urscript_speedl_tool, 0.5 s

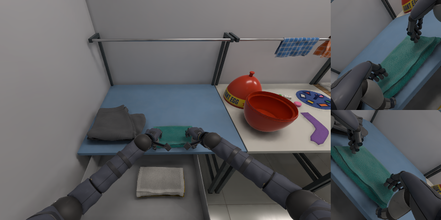R 140 661 472, -5 99 16, -29 -17 94, 58, tips 15 11 124, 21 83 125, 4 83 125, -13 84 122, -28 86 109. L -44 662 466, 4 99 16, -26 17 -95, 58, tips 15 -10 125, 21 -83 125, 4 -83 125, -13 -83 122, -27 -86 109. Base. Head 0 42. Camera 1479, 0 67 74, 100 0 0

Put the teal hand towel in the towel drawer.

speedl(in_tool([0.000, -0.006, 0.041, 0.02, 0.01, 0.00]), a=5) # right
rq_move(101) # right
set_thumb([0.000, 0.000, 0.000]) # right
set_index([0.000, 0.000, 0.000]) # right
set_middle([0.000, 0.000, 0.000]) # right
set_ring([0.000, 0.000, 0.000]) # right
set_little([0.000, 0.000, 0.000]) # right
speedl(in_tool([-0.001, 0.008, 0.040, -0.02, 0.00, 0.00]), a=5) # left
rq_move(101) # left
set_thumb([0.000, 0.000, 0.000]) # left
set_index([0.000, 0.000, 0.000]) # left
set_middle([0.000, 0.000, 0.000]) # left
set_ring([0.000, 0.000, 0.000]) # left
set_little([0.000, 0.000, 0.000]) # left
set_base([0.000, 0.000, 0.000])
set_head([0.00, 0.00])
